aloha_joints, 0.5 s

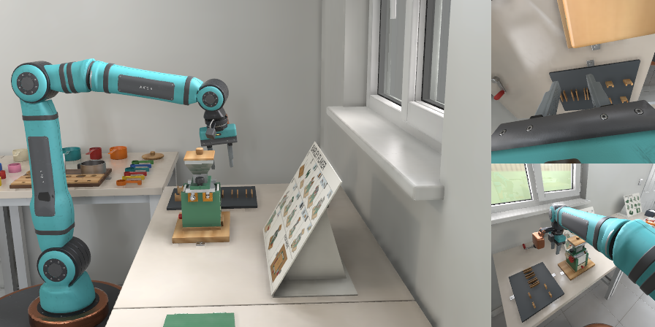R joints -8 -7 107 9 77 -102, 586 105 159, 4 16 -99, -95 -29 -9, 46. Camera 1094 -1551 586, -25 94 -24, 97 25 -2
[-0.132, -0.128, 1.863, 0.162, 1.341, -1.776, 0.42]

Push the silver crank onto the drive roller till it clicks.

[-0.141, 0.161, 1.646, 0.400, 1.310, -1.709, 0.42]
